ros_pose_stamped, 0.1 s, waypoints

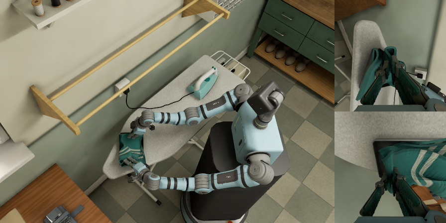R 618 -149 965, 38 -5 -92, 0 100 -6, 8. L 630 19 976, 55 -69 -48, 26 -40 88, 5. Camera 568 733 2571, -8 -54 -84, -100 4 7
right_pose: {position: {x: 0.6180, y: -0.1486, z: 0.9650}, orientation: {x: -0.008, y: 0.981, z: -0.030, w: 0.192}}
right_gripper: {position: 0.0083}
left_pose: {position: {x: 0.6305, y: 0.0192, z: 0.9759}, orientation: {x: 0.818, y: 0.263, z: 0.180, w: 0.479}}
left_gripper: {position: 0.0046}

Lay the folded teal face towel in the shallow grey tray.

right_pose: {position: {x: 0.6176, y: -0.1491, z: 0.9650}, orientation: {x: -0.006, y: 0.981, z: -0.025, w: 0.192}}
right_gripper: {position: 0.0049}
left_pose: {position: {x: 0.5962, y: 0.0197, z: 0.9832}, orientation: {x: 0.815, y: 0.261, z: 0.177, w: 0.487}}
left_gripper: {position: 0.0000}
